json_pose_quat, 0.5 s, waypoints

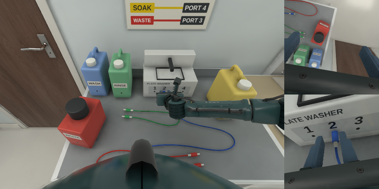R 572 -113 77, 85 5 -53, 5 -100 -1, 29. L 206 286 616, 0 0 -100, 0 100 0, 110. Base. Head 0 48. Camera 108 0 580, 67 0 -74, 0 -100 0
{"right": {"position": [0.572, -0.113, 0.077], "rotation": [0.017, -0.874, -0.021, -0.485], "gripper": 0.029}, "left": {"position": [0.206, 0.286, 0.616], "rotation": [0.000, 0.001, 1.000, -0.002], "gripper": 0.110}, "base": [0.000, 0.000, 0.000], "head": [-0.001, 0.838]}

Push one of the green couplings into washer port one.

{"right": {"position": [0.552, -0.097, 0.084], "rotation": [0.116, -0.826, -0.154, -0.530]}}
